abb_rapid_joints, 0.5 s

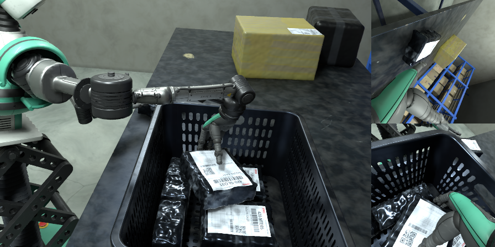R joints -46 102 49 64 115 -98 -84, 393 -581 150, -32 -29 -90, 24 90 -37, 96, tips 15 -13 123, 21 106 124, 4 107 125, -12 108 121, -28 104 103. L joints 56 6 -96 105 127 97 76, 442 -108 191, 70 -17 69, -71 -12 69, 96, tips 15 12 123, 27 -143 97, 4 -154 102, -18 -145 97, -35 -118 92. Torso joints 210. Camera -220 -1194 747, 56 66 -50, 78 -62 4
T_ROB_R: MoveAbsJ [-46.4,102.2,49.2,64.0,114.9,-97.8,-84.4], vmax, fine, tool0;
T_ROB_R: g_MoveTo 96.0;
T_ROB_R: Set_thumb [15.1,-12.5,122.9];
T_ROB_R: Set_index [21.0,105.9,124.2];
T_ROB_R: Set_middle [3.8,107.1,125.2];
T_ROB_R: Set_ring [-12.5,107.9,121.3];
T_ROB_R: Set_little [-27.8,103.5,102.7];
T_ROB_L: MoveAbsJ [55.9,6.4,-96.4,104.5,127.3,96.5,76.0], vmax, fine, tool0;
T_ROB_L: g_MoveTo 96.0;
T_ROB_L: Set_thumb [15.2,12.3,122.9];
T_ROB_L: Set_index [26.8,-143.3,96.9];
T_ROB_L: Set_middle [4.1,-153.7,101.6];
T_ROB_L: Set_ring [-17.7,-144.9,97.3];
T_ROB_L: Set_little [-34.6,-117.8,91.8];
Set_torso [210.4];

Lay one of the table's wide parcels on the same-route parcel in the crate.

T_ROB_R: MoveAbsJ [-47.7,104.7,48.4,58.4,115.4,-97.3,-84.4], vmax, fine, tool0;
T_ROB_R: Set_thumb [14.9,-12.6,123.1];
T_ROB_R: Set_index [21.0,106.1,124.1];
T_ROB_R: Set_middle [3.9,106.4,125.3];
T_ROB_R: Set_ring [-12.5,105.8,121.3];
T_ROB_R: Set_little [-28.0,105.0,102.3];
T_ROB_L: Set_thumb [15.1,12.0,123.1];
T_ROB_L: Set_index [26.8,-144.3,96.1];
T_ROB_L: Set_middle [4.8,-154.3,101.1];
T_ROB_L: Set_ring [-18.1,-144.6,97.3];
T_ROB_L: Set_little [-35.2,-118.3,91.3];
